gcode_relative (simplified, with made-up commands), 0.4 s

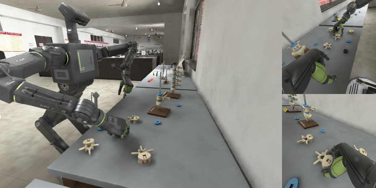R 450 -306 24, -13 42 -90, 95 31 1, 40, tips 15 9 124, 15 85 126, 7 43 74, -10 40 66, -21 39 60. L 337 11 101, -26 -31 -91, -75 66 0, 40, tips 15 -9 124, 15 -85 126, 6 -44 74, -10 -40 66, -22 -39 59. Base. Camera 687 -797 391, -24 92 -31, 97 25 -1

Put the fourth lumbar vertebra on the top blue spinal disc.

T1 G91 G1 X0.0 Y0.0 Z0.0 A0.0 B0.0 C0.0 S31.5
T1 M100 (thumb) 0.0 2.5 0.0
T1 M100 (index) 0.0 -4.3 0.0
